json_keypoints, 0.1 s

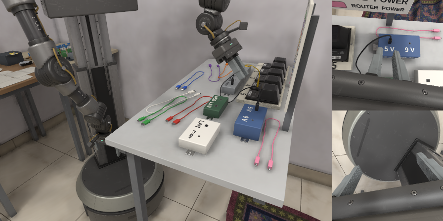R 130 -71 506, -20 6 -98, -76 -64 11, 110. L 591 334 969, 58 27 -77, 36 -93 -6, 20. Base. Camera 1084 -253 1239, -76 43 -48, 51 86 -4
{"right": {"points": [153.8, -78.6, 623.0, 179.5, -29.3, 498.4, 80.7, -112.5, 512.9]}, "left": {"points": [522.3, 301.8, 1061.7, 598.4, 315.3, 967.8, 584.3, 352.4, 970.1]}, "base": [0.0, 0.0, 0.000]}

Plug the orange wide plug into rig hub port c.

{"right": {"points": [153.8, -78.3, 623.2, 179.5, -29.1, 498.6, 80.7, -112.3, 513.1]}, "left": {"points": [478.2, 329.9, 1100.3, 547.5, 326.6, 999.5, 538.8, 373.5, 1003.3]}}
